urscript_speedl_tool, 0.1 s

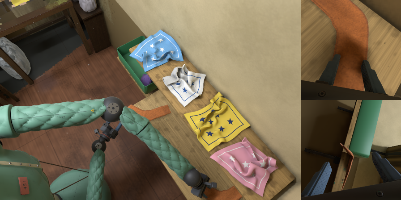R -233 1304 497, 49 0 87, -43 -87 25, 80. L 284 1275 61, 50 82 -28, -49 0 -87, 42. Base. Camera 2079, -2 90 43, 100 2 0

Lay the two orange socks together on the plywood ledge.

speedl(in_tool([0.000, 0.000, 0.000, 0.00, 0.00, 0.00]), a=5) # right
rq_move(70) # right
speedl(in_tool([-0.011, 0.002, 0.009, 0.00, 0.00, 0.00]), a=5) # left
rq_move(158) # left
set_base([0.000, 0.000, 0.00])
